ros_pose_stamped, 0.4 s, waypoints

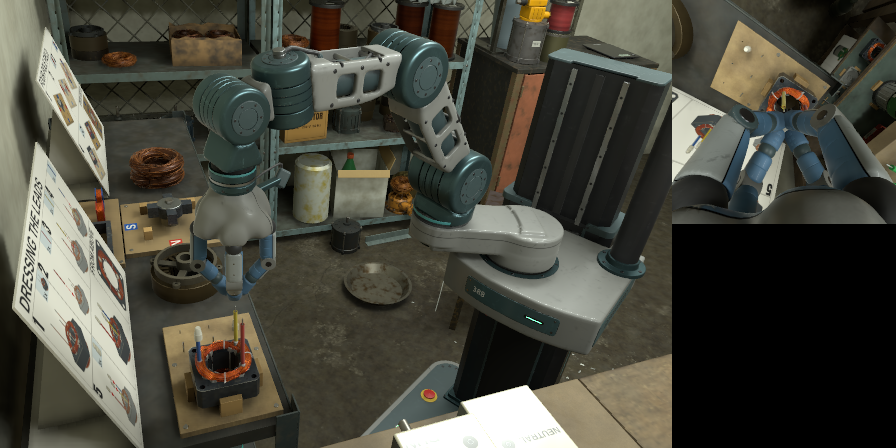R 604 -212 188, 0 0 -100, 66 75 0, 2, tips 0 -9 157, 10 0 157, 0 13 157, -11 0 156. Base. Camera 1033 282 704, -68 -51 -53, -64 77 8
pose: {position: {x: 0.6040, y: -0.2118, z: 0.1883}, orientation: {x: 0.353, y: 0.935, z: 0.001, w: 0.002}}
gripper: {position: 0.0023}
thumb: {thumb_x: 0.0000, thumb_y: -0.0086, thumb_z: 0.1566}
index: {index_x: 0.0100, index_y: 0.0000, index_z: 0.1571}
middle: {middle_x: 0.0000, middle_y: 0.0127, middle_z: 0.1569}
ring: {ring_x: -0.0109, ring_y: 0.0000, ring_z: 0.1564}
base: {forward: 0.0000, left: 0.0000, turn_left: 0.000}

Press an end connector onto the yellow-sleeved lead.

pose: {position: {x: 0.6033, y: -0.2119, z: 0.1713}, orientation: {x: 0.353, y: 0.936, z: 0.002, w: 0.001}}
gripper: {position: 0.0000}
thumb: {thumb_x: 0.0000, thumb_y: 0.0098, thumb_z: 0.1454}
index: {index_x: -0.0194, index_y: 0.0000, index_z: 0.1368}
middle: {middle_x: 0.0000, middle_y: -0.0174, middle_z: 0.1358}
ring: {ring_x: 0.0172, ring_y: 0.0000, ring_z: 0.1364}
base: {forward: 0.0003, left: 0.0000, turn_left: 0.000}
